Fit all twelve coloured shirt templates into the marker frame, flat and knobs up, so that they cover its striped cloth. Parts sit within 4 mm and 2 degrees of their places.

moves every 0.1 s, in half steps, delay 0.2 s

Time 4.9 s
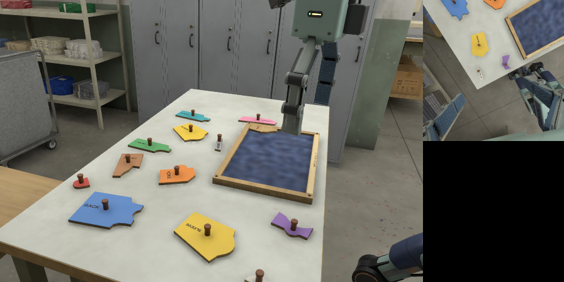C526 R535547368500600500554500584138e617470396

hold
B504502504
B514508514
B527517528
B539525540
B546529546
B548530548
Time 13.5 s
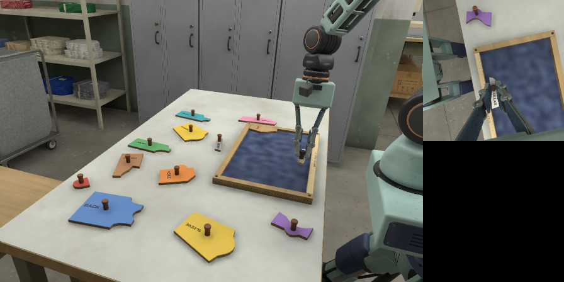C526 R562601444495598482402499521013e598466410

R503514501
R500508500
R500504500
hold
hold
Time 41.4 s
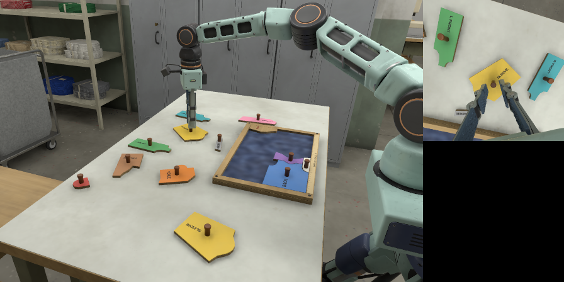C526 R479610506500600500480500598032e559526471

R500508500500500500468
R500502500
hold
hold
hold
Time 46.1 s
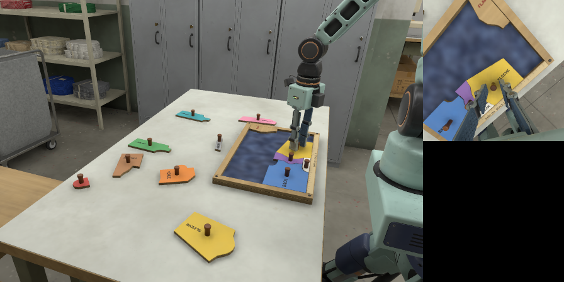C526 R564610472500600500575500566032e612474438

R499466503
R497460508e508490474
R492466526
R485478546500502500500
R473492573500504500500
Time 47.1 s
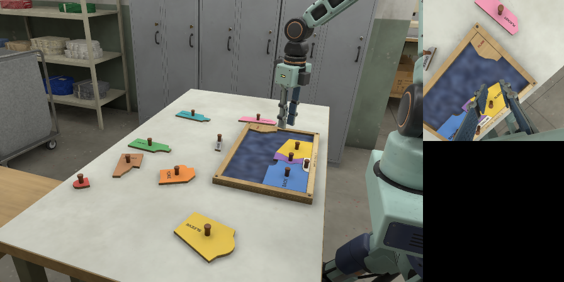C526 R556600494500600499577500564032e613480449

R460510616503504501500
R461516609503504501500
R467520593503504501500
R475520572
R483516545504502500500
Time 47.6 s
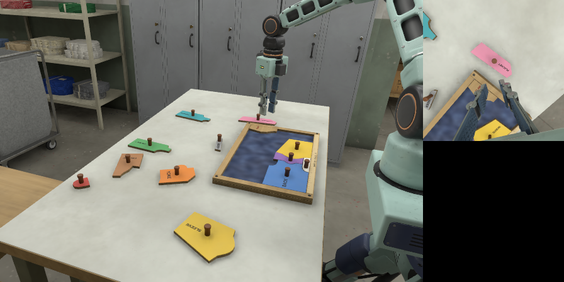C526 R545602528500600498580501560032e603502473

R490512522
R497506508
hold
hold
hold
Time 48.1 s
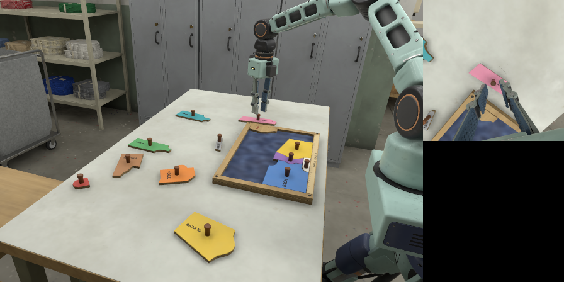C526 R542606536500600500580500559032e599508476

R497508499
R497520499e503512507
R499528498
R501526502
R500520500
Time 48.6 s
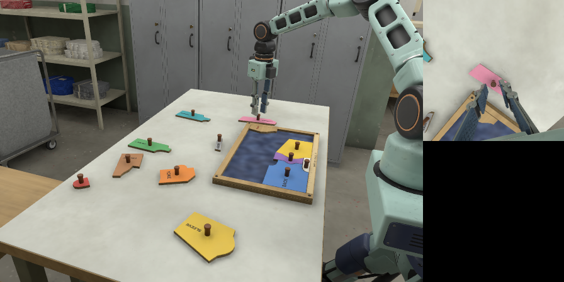C526 R541609536500600500580500559032e599509477

R500510500500500500468
R500502500
hold
hold
hold
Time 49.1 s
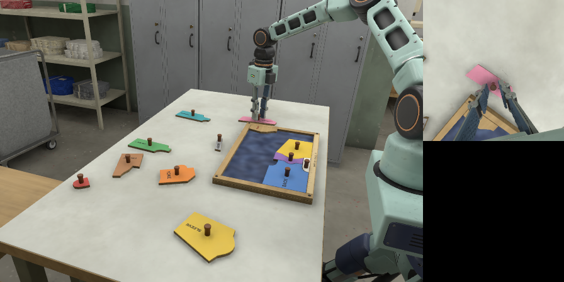C526 R542612536500600500580500559016e599510478

hold
R500498500
R500488500
R499476498500502500500
R499460494500506500500
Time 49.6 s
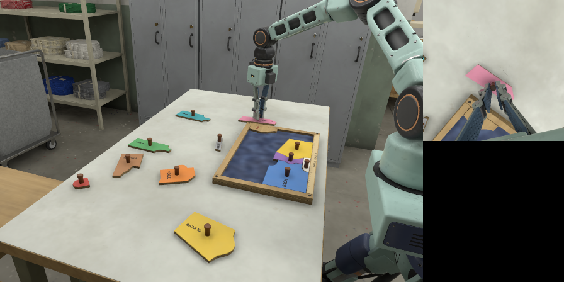C526 R542612536500600500580500559013e599510477

R496450486500514500500
R491446469500532500500
R487454451498550501500
R483470437500564500500e494452461
R482486429500574500500
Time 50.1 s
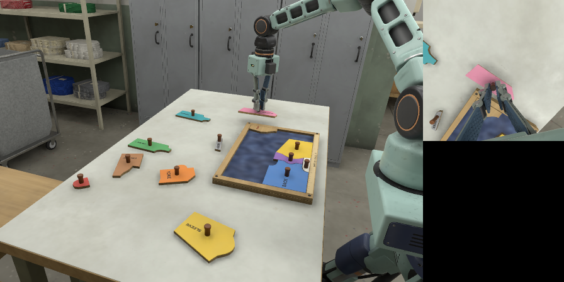C526 R540600531500600500590500544013e599500470

R479494422498578501500
R477498423498580501500
R479500424498580501500
R479500424500580500500e480464454
R479500424500580500500
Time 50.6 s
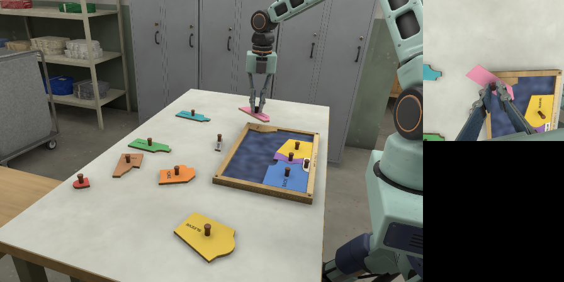C526 R535597511500600500597500475013e594488458

R479504428498576501500
R482514440498564501500
R488524453500550500500
R492530471500532500500
R496530486500514500500
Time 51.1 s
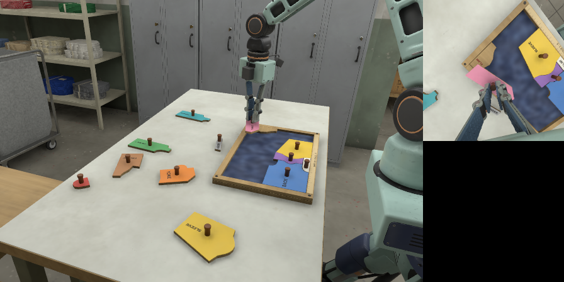C526 R530599493500600500561500420013e587481447

R500526496
R500518500
R500508500500500500500
hold
R500500500
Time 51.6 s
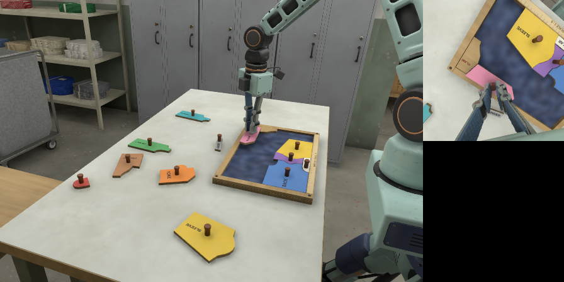C526 R529606490500600500552500415013e585483448

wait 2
R500502500
R502504499
R502508499
R500512500
R499514503
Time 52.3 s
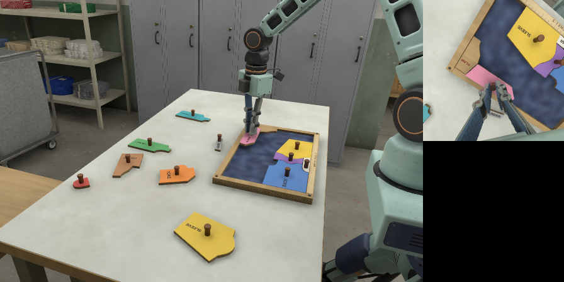C526 R529607490500600500552500415013e585483449

R498512505
hold
R499502503500500500519
R500502500
Re506502504
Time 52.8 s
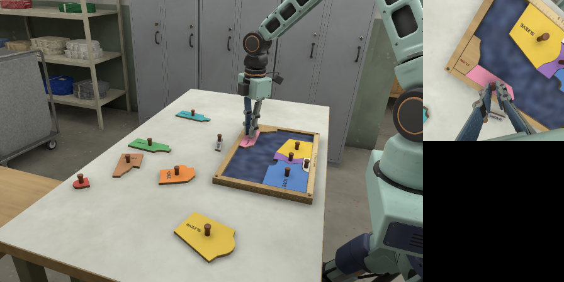C526 R529609490500600500552500414014e584484450

hold
R500498500
R500488500
R498476501
R496466500500498500500
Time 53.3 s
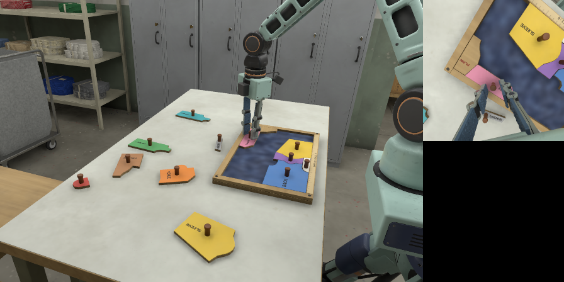C526 R529609490500600500552500415032e585484450

R484462498500494500500
R455472496500480500500
R423490495500466500500
R403512493500458500500e454540534
R403522493500456500500e447548539
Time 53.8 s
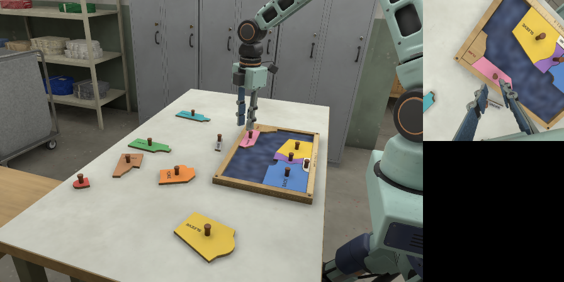C526 R519601490500600500564500423032e582485450

R430522494500468500500
R462516497501484502500
R484508498501494502500
hold
hold
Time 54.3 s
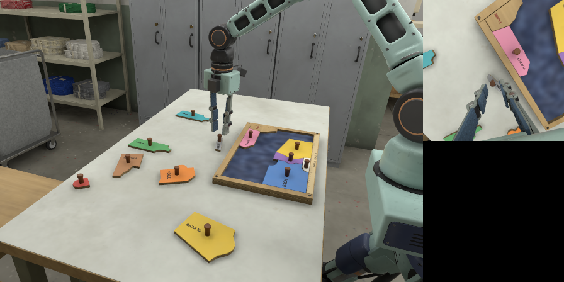C526 R504606488500600500580500440032e573493456

hold
hold
R501512502
R501524502
R501530502
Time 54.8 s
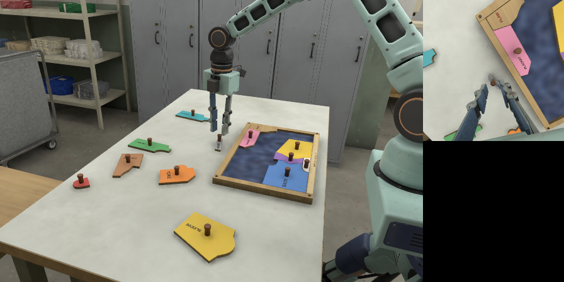C526 R503607489500600500580500440032e573493456

R500528500
R500520500
R500510500500500500468
hold
hold
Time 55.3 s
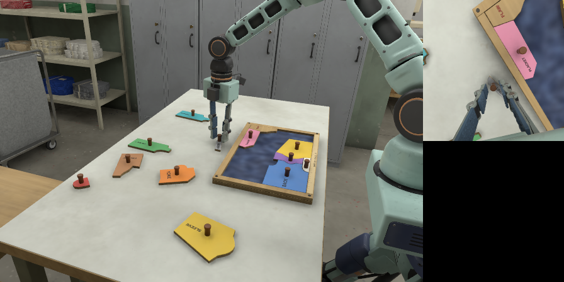C526 R504613489500600500580500440032e571496458

hold
hold
hold
R500498500
R500488500
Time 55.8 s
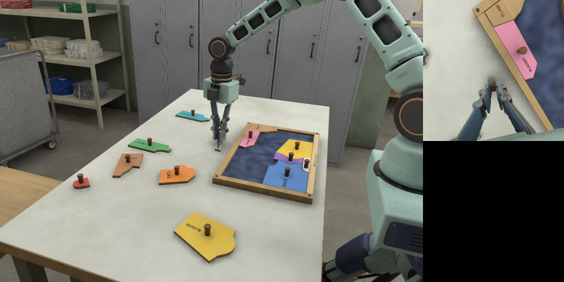C526 R504613489500600500580500440013e571496458

R500476500500498500500
R501460497500494500500
R502448495500486500500
R504448489500468500500e527482492
R508456483499450498500
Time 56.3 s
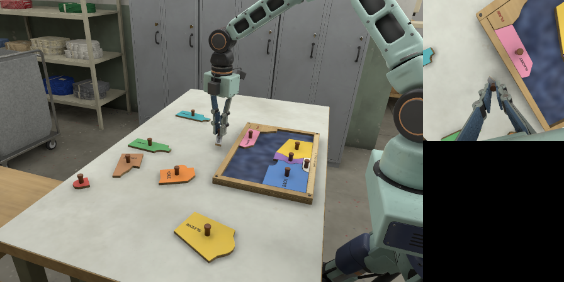C526 R504605488500600500583500445013e573492455

R513470479499434498500
R513486475498424501500
R513496475500420500500
R513500475499420498500e525498511
R511500471499418498500e524502515
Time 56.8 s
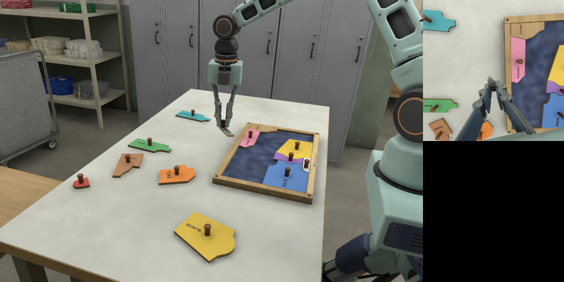C526 R507598483500600500600500503013e580488454

R512502473497418499500e525502511
R512500473497420499500e524502509
R514500472499420498500e525502511
R515500474500418500500
R512502473500418500500
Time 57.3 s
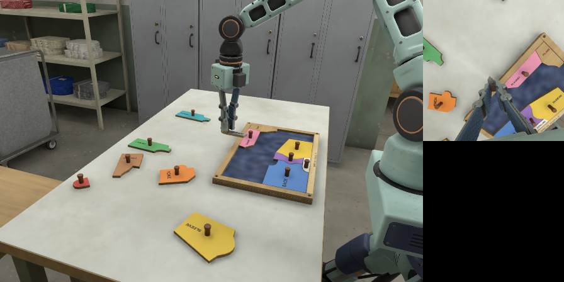C526 R510597475500600500570500572013e587489457

R512500473497418499500
R512500473499418498500e523510518
R515500474500418500500e526512519
R514502472500420500500e523512516
R512502473497422499500e519514518
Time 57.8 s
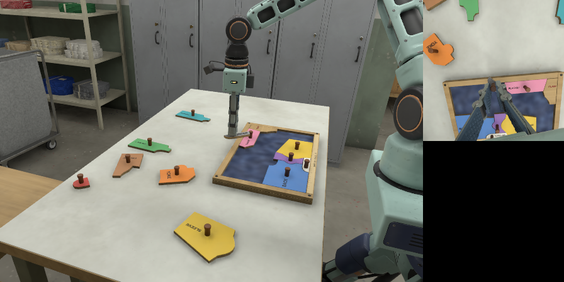C526 R513598468500600500507500600013e592490460

R511504475497424499500e517516519
R511514480500434500500e512518521
R508524483500448500500
R504530489500468500500
R502530495500486500500
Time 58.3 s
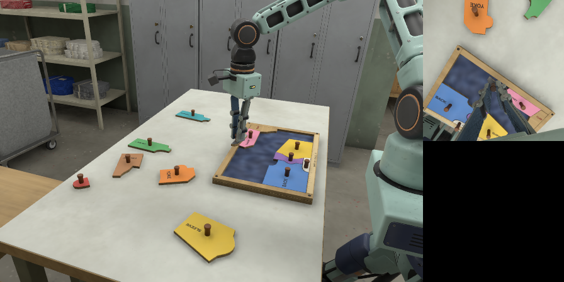C526 R517600462500600500443500582013e597493465

R501524497500496500500
R500518500
hold
hold
hold
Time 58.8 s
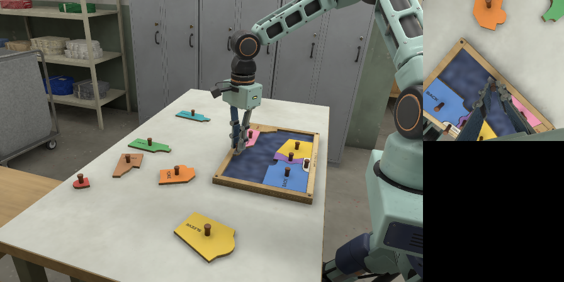C526 R517606461500600500434500576013e595497468

R499500498
R499502498498500501500
R499506498
R500510500
R499512503
R498512505
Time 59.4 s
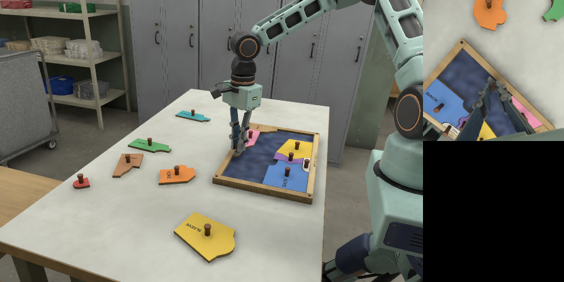C526 R517607461500600499435501576013e595497468

R498508505
R499504503500500500519
hold
hold
hold
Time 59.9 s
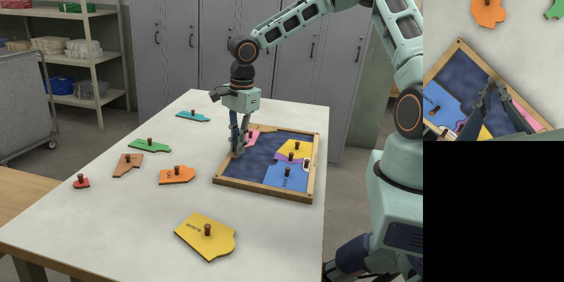C526 R517609462500600499434501576015e594499469

hold
hold
R500498500
R500490500
R500478500
R498464501
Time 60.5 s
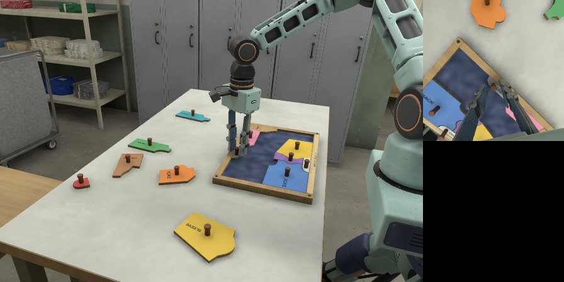C526 R517609462500600499434501576032e594498469

R493460499e509490491
R474466496499504503500e494498496
R454480494499510503500e472506501
R424492492497514503500
R402500486495518504500
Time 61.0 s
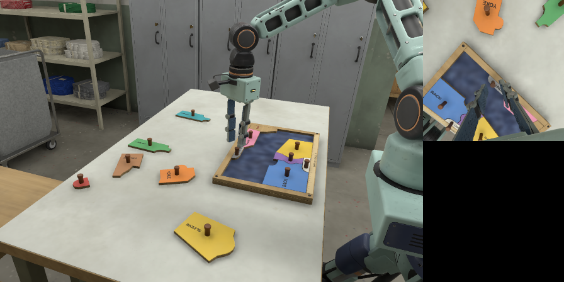C526 R514601461499600499435500576032e596496467

R386500485496520506500
R382500485499522507500e412536493
R382500485499522507500e413540490
R380502485497522508500e414540483
R377502484498522510500e413542475
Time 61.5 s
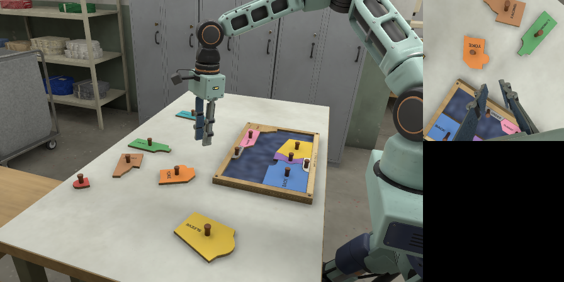C526 R485600458494600496451501587032e570506466

R380504485500522509500e416546469
R384508486500522509500
R387516487500520509500
R405520487500516509500
R426522491501514508500
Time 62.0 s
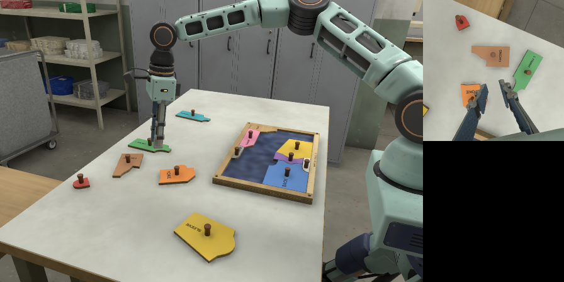C526 R453601453488599495470501595032e546519457

R455516496501510506500
R476512500
R492506501
hold
R500500500
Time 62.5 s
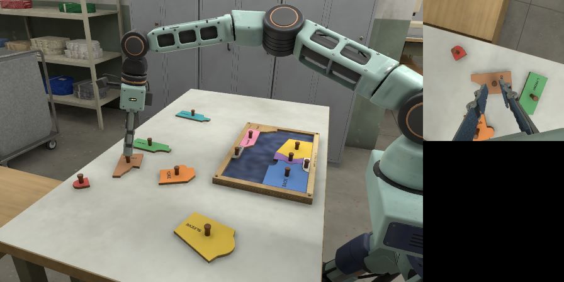C526 R438605452484599496478501598032e537527451

hold
hold
R500510500
R498522501
R498530501
R500528500
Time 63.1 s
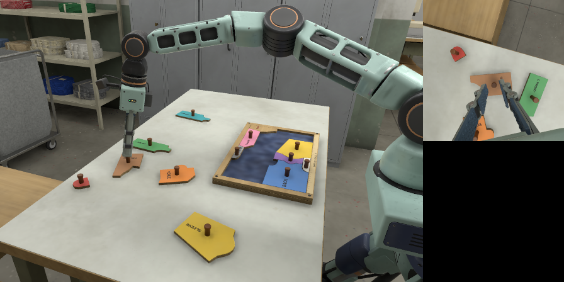C526 R438607452483599496478500598032e537527451

R502518499
R500508500500500500468
R500502500
R500502500
hold
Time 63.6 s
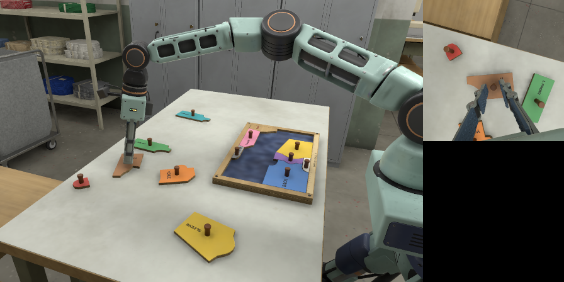C526 R438612452483599496478500598024e537529451

hold
hold
R500498500
R500488500
R503474501
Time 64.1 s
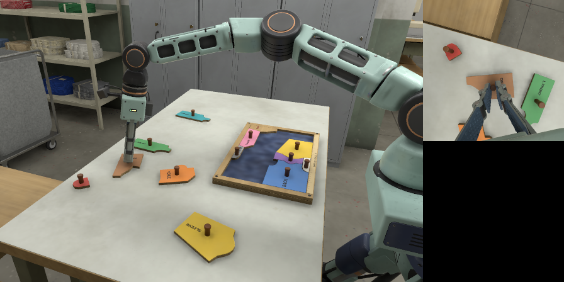C526 R438612452483599496478500598013e537529452

R510458502500504500500e514480507
R521450508500510500500
R545448517500520500500
R571454523500530500500
R595468532500540500500
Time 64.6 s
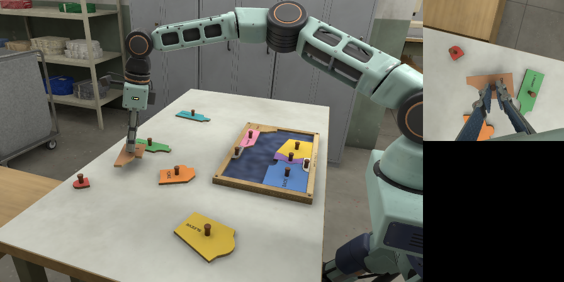C526 R443602453483598498486500599013e543521454

R608484537497546499500
R614494541497548499500e591432519
R616498540497548499500e586438508
R615500539499548498500e583438494
R614500539498548496500
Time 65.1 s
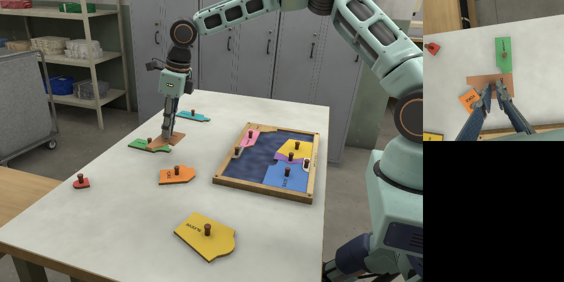C526 R469597462482598504523500597013e562503459

R614500539498548496500
R614500539499548498500
R615500539500550500500e568452466
R615498539499548498500
R614498539499548498500
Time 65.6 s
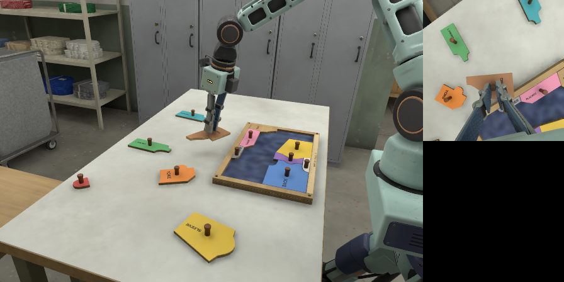C526 R500597473486598511564500577013e584487454

R614500539499548498500
R615500539499548498500
R615500539499550498500e540474458
R615500539501550497500e536480462
R615500539501548497500
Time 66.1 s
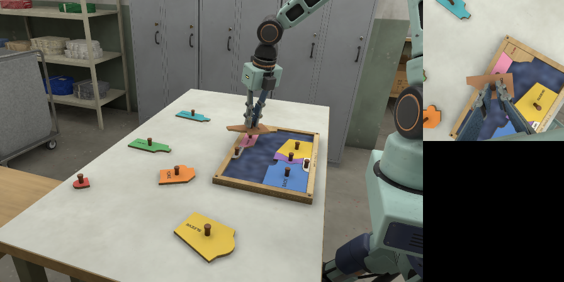C526 R531597484492598516592501540013e598476442

R611500538500546500500
R608504537500546500500
R593514531499540498500
R571524523499530498500
R541530515501518497500
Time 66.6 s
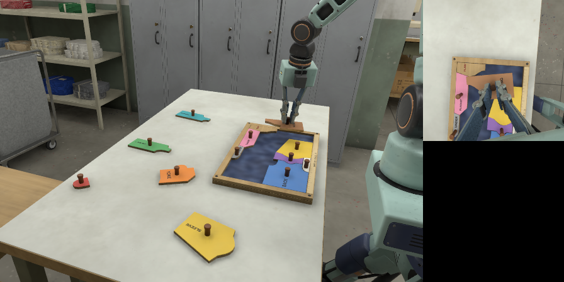C526 R564599494500599517600501493013e607472433

R520530506502508499500
R507526501
R502518499500500500500
R500510500
hold
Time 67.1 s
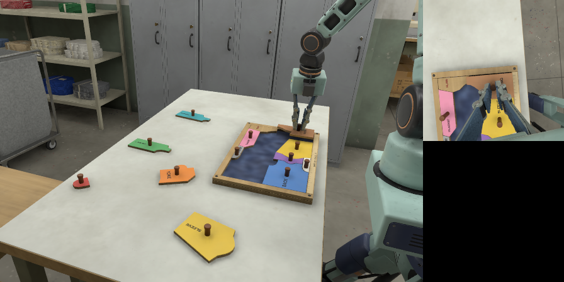C526 R570606496502599517599500485013e607474437

hold
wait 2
R500502500e505502507
R500508500
R500512500
R500514500
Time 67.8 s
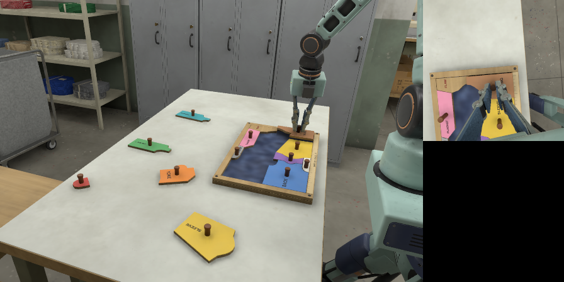C526 R570606496502599517599500485013e608474439

R502512499
hold
R500502500500500500519
hold
hold
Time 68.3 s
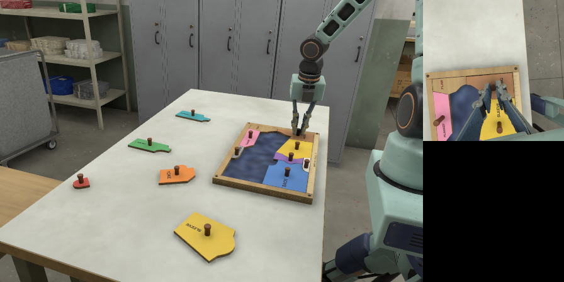C526 R570609496502599517599500485013e607475440

hold
hold
hold
hold
R500490500
R500476500
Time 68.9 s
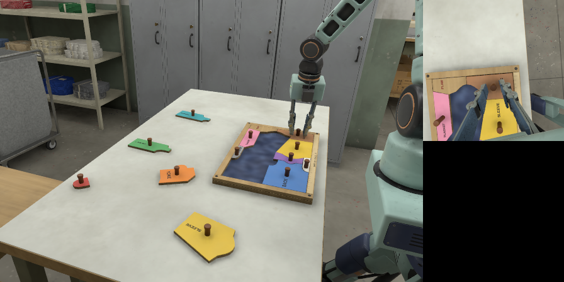C526 R570609496502599517599500485032e607475440

R498462501
R493456503500498500500
R475464513502496499500
R453478523502492499500
R425490538504486498500e484520544
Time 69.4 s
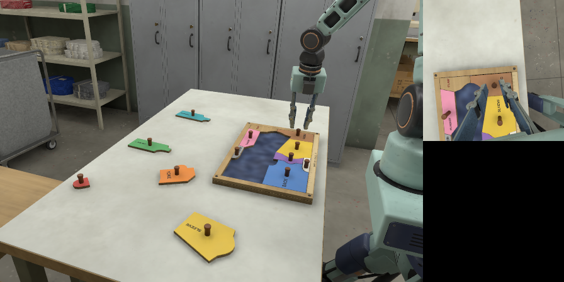C526 R569602497502598517599500485032e608473435

R402498550506482499500e475532563
R387502556507480501500
R382502559507480501500
R380500560507480501500
R378500560507478501500e445554559
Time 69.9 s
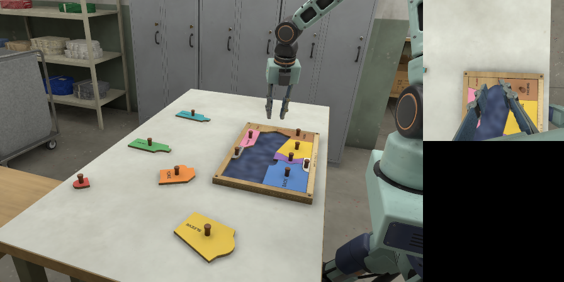C526 R545599509500598522600500500032e599481450

R380500560509478500500e444558556
R380500560510478502500e439562549
R378500560508478503500e434566543
R380502560508478503500e429574538
R382510559509480505500e426580531
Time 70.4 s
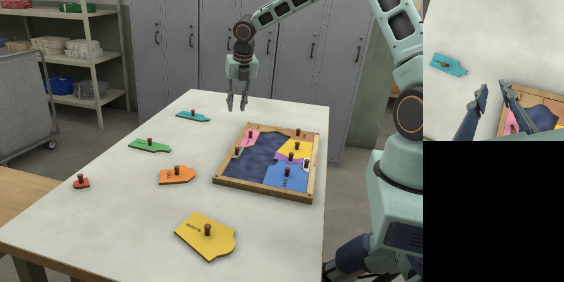C526 R512599525495596527598499520032e582498465

R387516556509480505500e423586523
R404518549508482503500e430584514
R425520538508486503500
R452516525506492504500
R477510512503496503500
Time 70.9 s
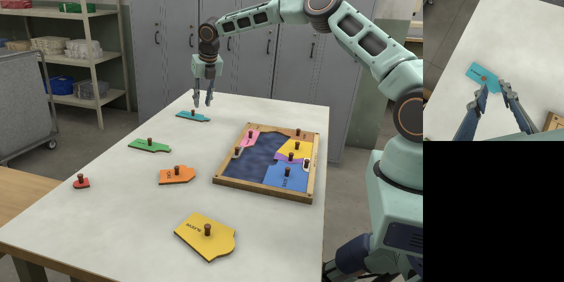C526 R484603539489595530593500537032e562521471

R493504505
hold
R499500503
hold
R500500500
